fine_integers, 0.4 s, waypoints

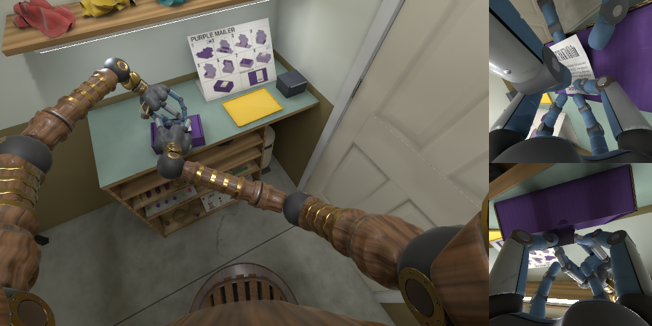R 733 197 980, 92 11 -39, 26 57 78, 71, tips 0 -46 179, 46 0 179, 0 45 179, -45 0 179. L 815 184 951, -7 -57 -82, -63 66 -41, 24, tips 0 22 178, 22 0 179, 0 -22 179, -23 -2 179. Base. Head -7 57. Camera 102 -7 1645, 54 -7 -84, -13 -99 0
73276,19707,97997,8807,18407,7225,7107,0,-4561,17902,4592,5,17874,37,4505,17893,-4519,28,17895,81453,18442,95107,8964,-26166,7875,2439,0,2188,17849,2247,2,17900,-3,-2211,17874,-2276,-170,17920,0,0,0,-1279,9984

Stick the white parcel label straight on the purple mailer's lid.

73373,19755,97697,8438,18472,7010,6199,0,-4062,17902,4093,5,17874,37,4005,17893,-4019,28,17895,81325,18450,93682,9036,-26146,7827,4049,0,3788,18550,2251,2,17897,-4,-2273,17881,-4468,780,18619,5,-11,0,-1271,9983
